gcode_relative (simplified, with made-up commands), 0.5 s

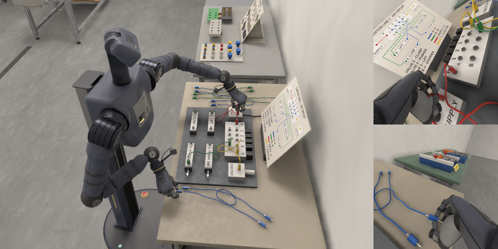R 303 -130 39, 44 17 -88, 37 -93 0, 3, tips 18 33 106, 18 58 108, 6 45 64, -10 42 57, -22 41 52. L 475 497 71, 8 5 -100, -90 42 -5, 0, tips 18 -37 106, 20 -55 107, 6 -45 63, -10 -43 55, -22 -42 50. Base. Camera 649 -961 1250, -24 71 -66, 96 29 -4

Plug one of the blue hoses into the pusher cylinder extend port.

T1 G91 G1 X31.6 Y3.4 Z38.3 A4.2 B1.1 C7.3 S0.0
T2 G91 G1 X-0.6 Y0.0 Z3.3 A0.0 B0.0 C0.0 S10.9
T2 M100 (thumb) -1.7 17.3 5.4
T2 M100 (index) -3.0 -16.9 4.5
T2 M100 (middle) 0.0 1.3 8.3
T2 M100 (ring) 0.2 2.6 8.6
T2 M100 (little) -0.2 1.7 6.1
